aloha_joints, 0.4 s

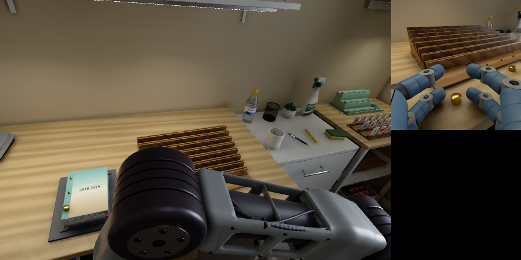R joints 1 63 110 -70 88 -97, 683 -243 834, -35 -93 -7, -94 35 1, 28, tips 18 -22 147, 18 22 147, -18 22 146, -18 -22 146. Torso joints 387. Base. Camera 693 164 1458, -19 -79 -58, -98 16 10
[0.019, 1.108, 1.919, -1.225, 1.541, -1.689, 0.22, 0.018, -0.022, 0.147, 0.018, 0.022, 0.147, -0.018, 0.022, 0.146, -0.018, -0.022, 0.146, 0.387, 0.000, 0.000, 0.000]

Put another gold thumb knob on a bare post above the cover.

[0.103, 0.831, 2.024, -1.110, 1.173, -1.795, 0.22, 0.018, -0.022, 0.147, 0.018, 0.022, 0.147, -0.018, 0.023, 0.146, -0.018, -0.022, 0.146, 0.387, 0.000, 0.000, 0.000]
